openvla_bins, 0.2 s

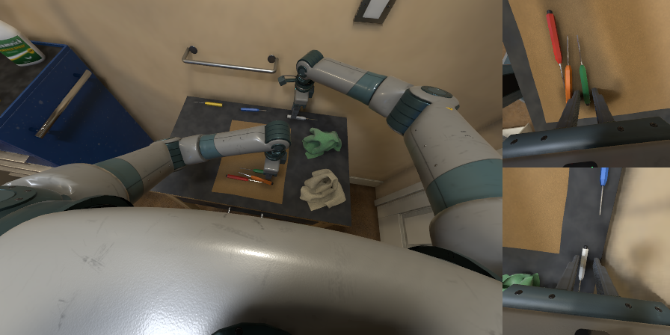R 198 -255 854, 2 31 95, 15 -94 31, 33. L 73 20 754, 0 41 91, 18 -90 41, 29. Base. Camera 1471, 0 -41 -91

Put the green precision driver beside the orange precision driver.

127 133 138 126 127 127 63 128 128 128 128 128 128 50 128 128 128
